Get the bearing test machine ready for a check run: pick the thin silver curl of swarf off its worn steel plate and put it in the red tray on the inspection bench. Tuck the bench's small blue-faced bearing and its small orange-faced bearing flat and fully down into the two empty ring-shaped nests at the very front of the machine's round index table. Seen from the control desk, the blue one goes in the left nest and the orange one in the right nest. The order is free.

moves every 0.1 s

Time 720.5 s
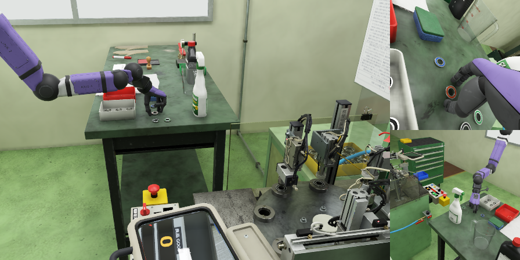C527 R453648585500600497568503574041t515519622i524575623m506575623r491532578l481532571e366599528

hold
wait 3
Rt500509500i500494500m500495500
R500501500t500510500
Rt500505500i500494500m500494500
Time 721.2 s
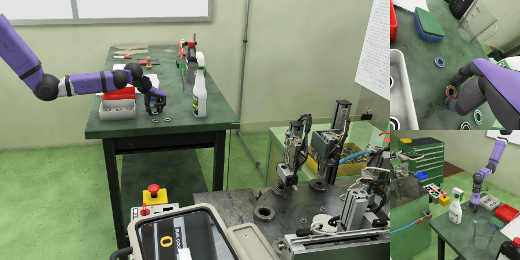C527 R453648586500600497568502574031t515526622i524571623m506573623r491532578l481532571e365599528

Rt500504500i500494500m500494500
Rm500494500
Rt500502499i500498499m500498499l501500500
Rt500505498i500498499r501499496l501499498
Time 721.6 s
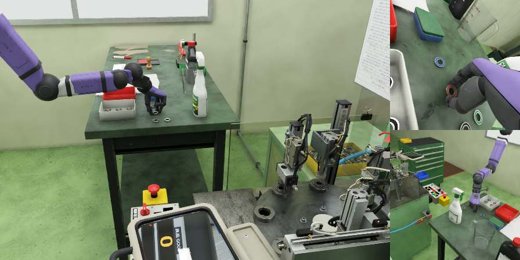C527 R453648586500600497568502574025t515527622i524567623m506568623r491532578l482532571e366599528

Rt500507498i500497499m500498499l501499496
Ri500496500r500499496
R500501500t501505500m500497500r500499496l501500497
Rt501504499r500499496l501500497
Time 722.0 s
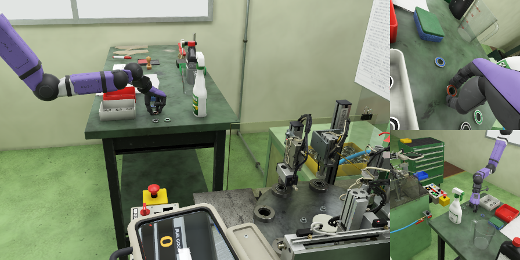C527 R453648585500600497568502574024t515529622i524567623m506568623r492530574l482531566e366599528

hold
hold
R498501497500499500500
R496501491500498500500
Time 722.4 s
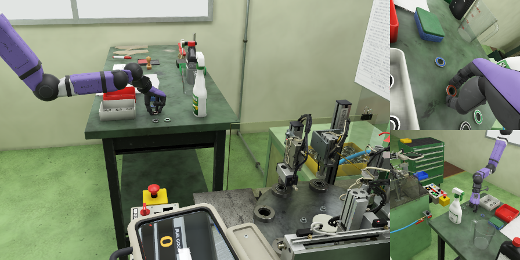C527 R453648585500600497567502574024t515529622i524567623m506568623r492530572l482531564e365599528

R493501484500498500500t501505499i499496499r500500498
R490501479500497501500
R486501476500496501500
R484501475
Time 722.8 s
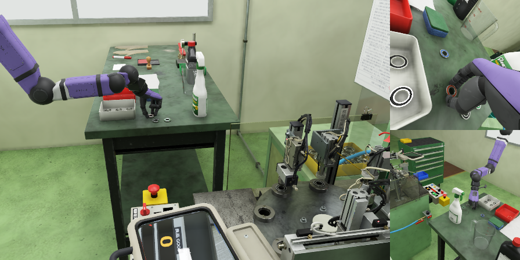C527 R448648576500600497563502577023t515529622i524567623m506568623r492530571l482531564e363601524

R484501474500497500500
R486501473500497500500
R491501471500497501500
R495501471500497501500
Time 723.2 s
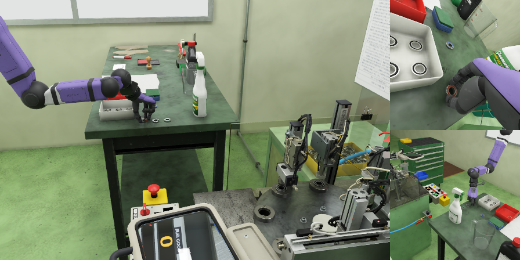C527 R443648565500600497560502580024t515529622i524567623m506568623r492530571l482531564e359603519

R499500471
R500500472499498500500
R502500477499498500500
R502500483
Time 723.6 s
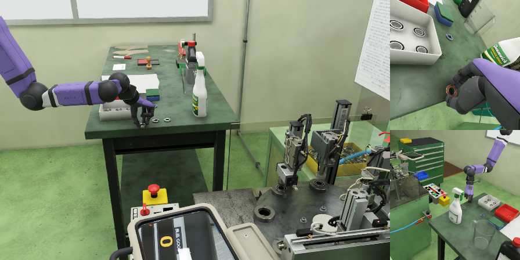C527 R443648554500600497558502581023t515529622i524567623m506567623r492530571l482531564e360602515

R501500490500499501500
hold
hold
hold
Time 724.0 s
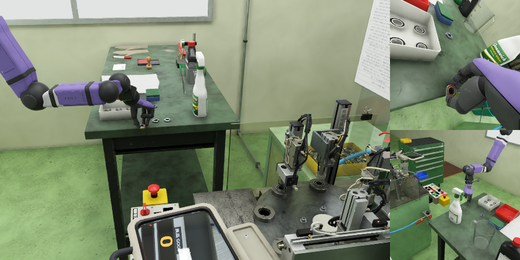C527 R443648552500600497557503582023t515529622i524566623m506567623r492530571l482531564e362602513

hold
Rt501502500i500498500m500499500r500500499
Rt501500500i500501500m500501500r500499500
R500500500t500498500i500502500m500502500r499500500
Rt500497500i500503500m500503500r500500499
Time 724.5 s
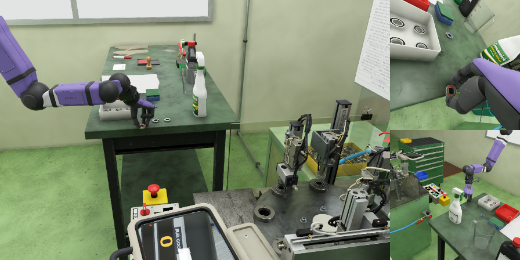C527 R443648552500600497557503582025t515528622i524568623m506568623r492529571l482531564e362602513

Rt500496500i500504500m500504500r500500499
Rt500495500i500505500m500505500r500500501l500500502
Rt500495500r500501503l500500504
Rl500500504
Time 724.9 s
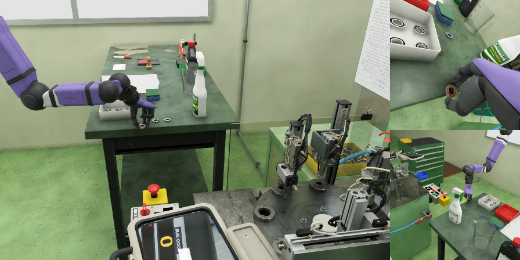C527 R443648552500600497557503582035t515523622i524573623m506573623r492530572l482531565e362602513

Rr499501503l500501504
Rr499501503
R500501500502500498500l500501502
R500502499506500494500r500500502l501501502
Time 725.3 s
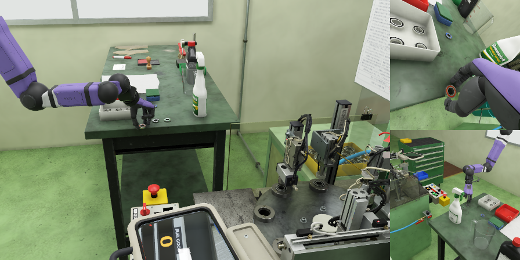C527 R444648553502600499557500582037t515521622i524573623m506574623r491531577l481532569e361602513

R498503498509500491500
R499503498510500490500r500500501
R500503499508500492500l500500501
R501502499504501496500
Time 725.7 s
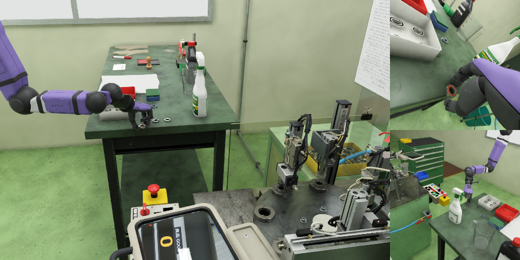C527 R444649552514598511557483581037t515521622i524573623m506574623r491531578l482532570e352605512

R500501500
hold
hold
hold
R500501500
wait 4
Rt500508500i499494500m500491500
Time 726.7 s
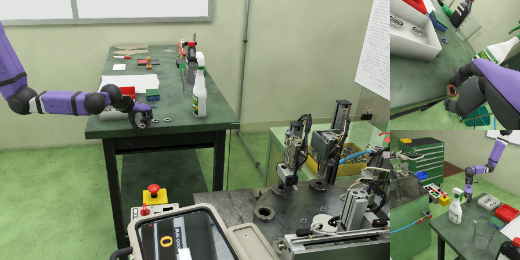C527 R444649552514598511557483580037t515521622i524573623m506574623r491531578l482532570e351605512

Rt500511500m500489500
Rt500510500i500493500m500494500
Rt500501500i500495500m500493499
Rt501502498i500496499m500496498r500500499
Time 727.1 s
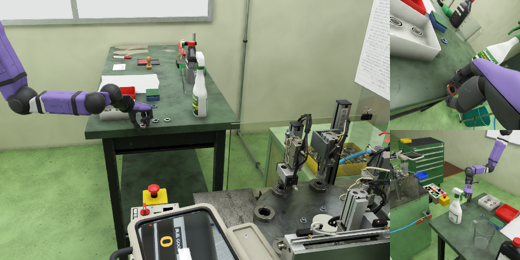C527 R444649553515598511557482580025t515528623i524569624m507569624r491531578l482532570e351605512

Rt501507497i499494498m500493497r500499496l501500497
Rt502512497l502499496
Rt501511497i499495499r500499496
Rm499496499r500499496l502500496
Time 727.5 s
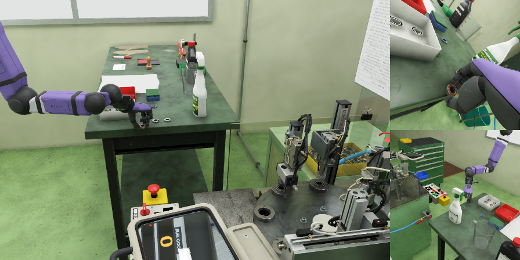C527 R444649552514598511557482580024t515528622i524567623m507566622r491531575l483531567e351605512

Rr500499496l502500496
Rr500499496
Ri499494499r500499496l501499496
hold
Rr500499496l500500497
